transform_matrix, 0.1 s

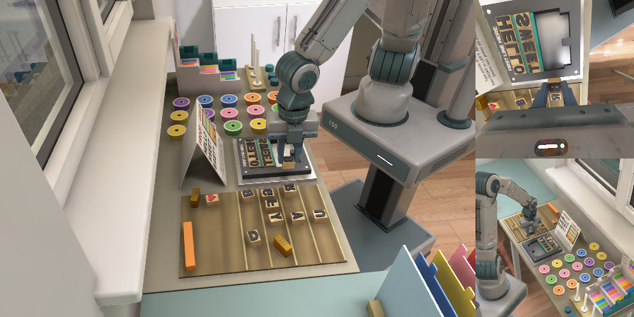R 442 48 70, 1 0 -100, -88 48 -1, 27. Base. Camera 883 545 633, -39 -65 -65, -85 53 -2
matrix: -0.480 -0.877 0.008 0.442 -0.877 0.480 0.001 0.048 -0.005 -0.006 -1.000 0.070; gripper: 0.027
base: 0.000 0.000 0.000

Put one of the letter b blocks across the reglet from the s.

matrix: -0.465 -0.885 -0.001 0.415 -0.885 0.465 0.004 0.002 -0.003 0.003 -1.000 0.070; gripper: 0.019
